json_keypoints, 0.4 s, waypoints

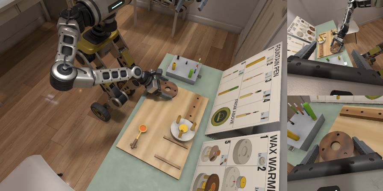R 500 -103 29, 61 52 -60, 65 -76 0, 103. L 429 122 321, 8 -91 -41, -89 12 -43, 110. Camera 715 -628 747, -33 48 -82, 81 58 2
{"right": {"points": [427.0, -164.9, 101.6, 460.4, -56.2, 29.2, 539.9, -149.9, 29.5]}, "left": {"points": [420.0, 231.0, 370.8, 371.0, 129.8, 293.3, 487.2, 114.1, 349.6]}}

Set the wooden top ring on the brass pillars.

{"right": {"points": [427.1, -164.8, 127.1, 463.7, -59.9, 54.7, 536.7, -146.1, 54.8]}}
